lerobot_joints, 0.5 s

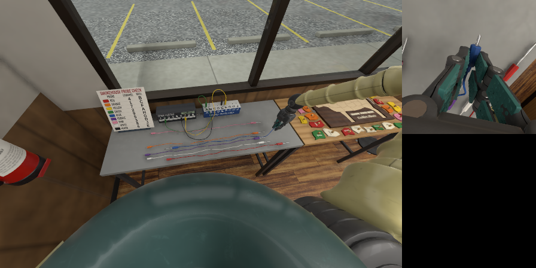R joints 126 56 8 97 -69 -39 90, 641 -602 82, 1 0 -100, -96 -28 -1, 12. Torso joints 809. Base. Head -6 55. Camera 120 -15 827, 57 -5 -82, -10 -99 0
{"j1.pos": 125.8, "j2.pos": 56.3, "j3.pos": 7.6, "j4.pos": 97.0, "j5.pos": -68.8, "j6.pos": -38.7, "j7.pos": 89.7, "grip.pos": 10, "t1.pos": 809.4, "forward.pos": 0.0, "left.pos": 0.0, "turn_left.pos": 0.0, "pan.pos": -5.7, "tilt.pos": 55.3}

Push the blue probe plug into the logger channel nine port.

{"j1.pos": 127.1, "j2.pos": 49.6, "j3.pos": 11.7, "j4.pos": 104.5, "j5.pos": -71.3, "j6.pos": -39.9, "j7.pos": 87.6, "grip.pos": 6, "t1.pos": 808.9, "forward.pos": 0.0, "left.pos": 0.0, "turn_left.pos": 0.0, "pan.pos": -5.9, "tilt.pos": 55.2}
